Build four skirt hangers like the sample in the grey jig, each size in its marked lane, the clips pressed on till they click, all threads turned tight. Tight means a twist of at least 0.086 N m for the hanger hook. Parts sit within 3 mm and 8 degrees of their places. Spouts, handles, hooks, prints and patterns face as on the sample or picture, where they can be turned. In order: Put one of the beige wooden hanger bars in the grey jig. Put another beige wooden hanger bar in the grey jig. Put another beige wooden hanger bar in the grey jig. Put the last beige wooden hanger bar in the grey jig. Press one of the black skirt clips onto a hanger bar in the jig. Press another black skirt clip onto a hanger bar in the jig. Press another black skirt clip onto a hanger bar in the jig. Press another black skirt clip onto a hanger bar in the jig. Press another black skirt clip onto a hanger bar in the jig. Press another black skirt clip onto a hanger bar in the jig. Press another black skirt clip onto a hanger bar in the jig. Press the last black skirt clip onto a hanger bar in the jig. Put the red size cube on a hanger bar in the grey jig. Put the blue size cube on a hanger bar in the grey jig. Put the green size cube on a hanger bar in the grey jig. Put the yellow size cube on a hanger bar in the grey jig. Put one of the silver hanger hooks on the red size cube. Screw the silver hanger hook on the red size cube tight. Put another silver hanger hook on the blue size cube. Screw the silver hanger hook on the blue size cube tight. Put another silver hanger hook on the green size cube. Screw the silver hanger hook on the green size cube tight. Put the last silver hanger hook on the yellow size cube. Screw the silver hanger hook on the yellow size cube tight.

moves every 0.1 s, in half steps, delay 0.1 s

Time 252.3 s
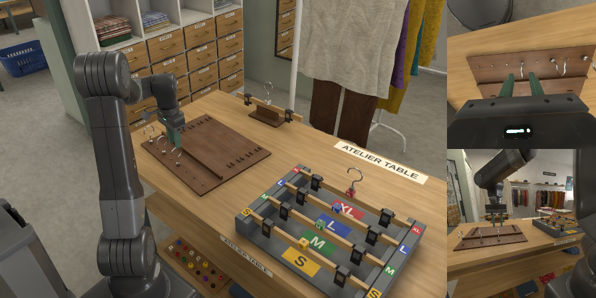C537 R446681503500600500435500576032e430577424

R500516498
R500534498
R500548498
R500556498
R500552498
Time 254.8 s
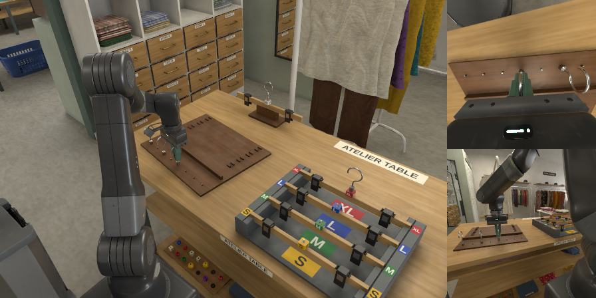C537 R446697503500600500435500576004e430581432

R566474456500512500500
R582476448500516500500
R588480446500518500500
R588482446498518500500
R588482444498516500500
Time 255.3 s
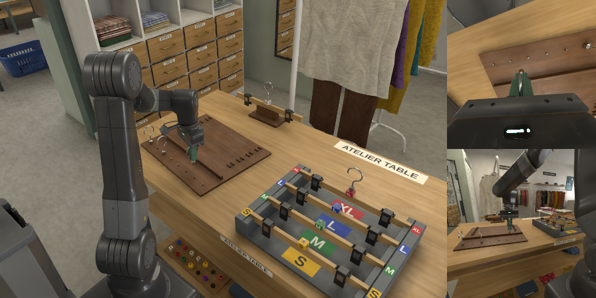C537 R465690491500600501445499584004e437576422

R588482444500516498500
R586480446500518498500
R586480446500518498500
R588482446500516500500
R588482446500516500500
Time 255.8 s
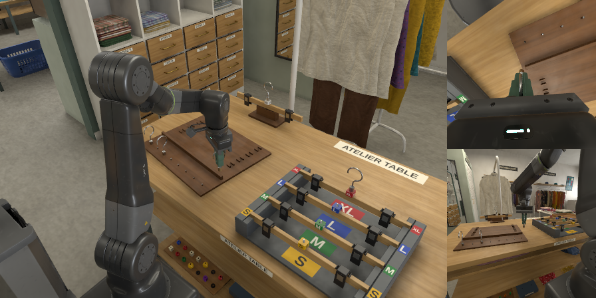C537 R489685476500600501460499592004e443575414

R588482446498518498500
R586482446498518498500
R586482446500518498500
R586482444500518500500
R586482446500516500500
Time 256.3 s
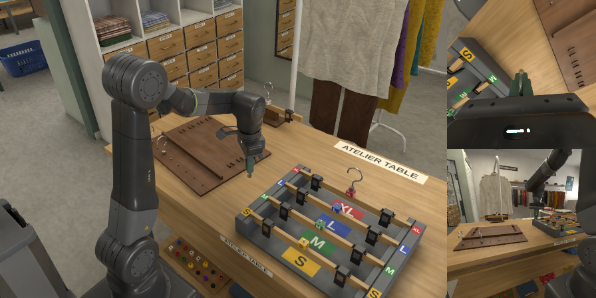C537 R514680461500600501476499597004e451575410

R586482446498516498500
R586480446498518498500
R586482446500518500500
R586482446500518500500
R586482446500516498500
